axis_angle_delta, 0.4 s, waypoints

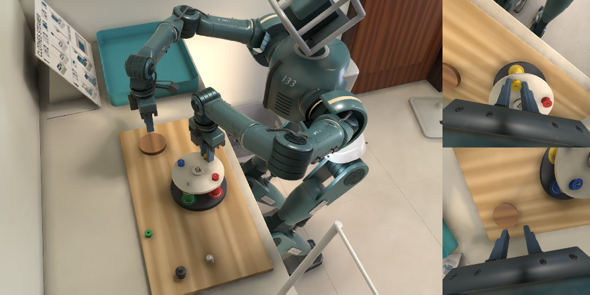R 528 -27 154, 1 0 -100, -2 100 0, 31. L 386 113 113, 1 0 -100, -35 94 0, 20. Base. Camera 602 914 1045, -21 -64 -74, -95 31 0

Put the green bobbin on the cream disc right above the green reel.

left position: 0.1 0.1 0.3; rotation: -0.37 -0.92 -0.11 0.2; gripper: 3.4
base: 0.0 0.0 0.0
